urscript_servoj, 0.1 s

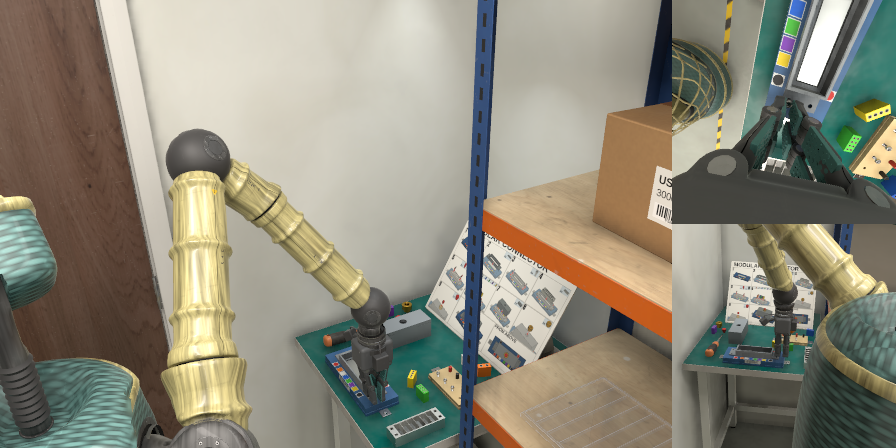R joints 135 -4 -46 128 64 -38 68, 479 -519 58, 0 -1 -100, 34 -94 1, 8. Torso joints 562. Camera -611 -378 1009, 90 -6 -43, -10 -99 -6
servoj([2.3490, -0.0781, -0.8098, 2.2365, 1.1185, -0.6584, 1.1799])
rq_move(238)
set_torso([0.562])

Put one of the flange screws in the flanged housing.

servoj([2.3445, -0.0686, -0.8021, 2.2351, 1.1266, -0.6475, 1.1729])
rq_move(255)
